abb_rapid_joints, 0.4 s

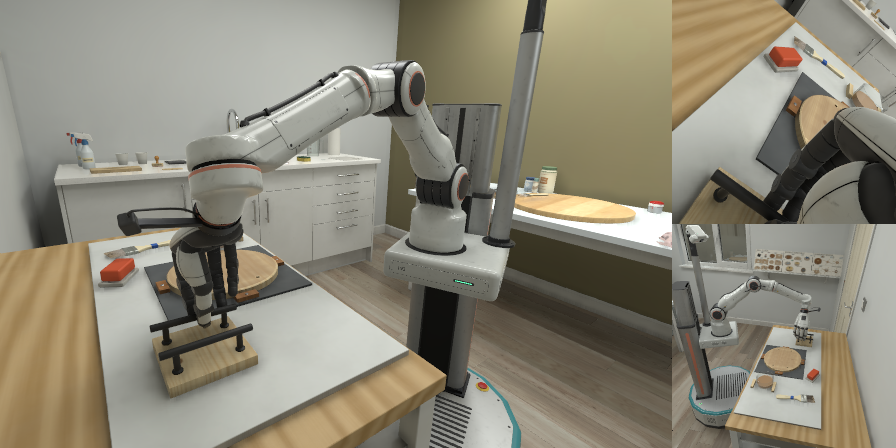R joints 10 45 68 -65 97 85, 680 -249 73, -2 1 -100, -43 -90 0, 7, tips 21 48 177, 31 76 179, 6 77 177, -18 75 174, -40 75 155. Torso joints 466. Base. Camera 1039 215 395, -84 -47 -29, -49 87 2
MoveAbsJ [10.5,45.0,67.7,-65.2,97.3,84.8], vmax, fine, tool0;
g_MoveTo 7.4;
Set_thumb [21.5,47.7,176.8];
Set_index [30.6,75.9,178.7];
Set_middle [5.7,76.9,177.3];
Set_ring [-18.0,74.8,173.6];
Set_little [-39.6,74.5,154.6];
Set_torso [465.6];
Set_base [0.0,0.0,0.0];

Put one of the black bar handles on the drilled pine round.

MoveAbsJ [12.5,39.2,70.3,-66.2,98.7,80.4], vmax, fine, tool0;
g_MoveTo 0.0;
Set_thumb [22.3,60.3,173.5];
Set_index [29.9,69.0,176.3];
Set_middle [5.8,75.7,176.9];
Set_ring [-17.9,71.8,172.0];
Set_little [-39.5,74.4,154.5];
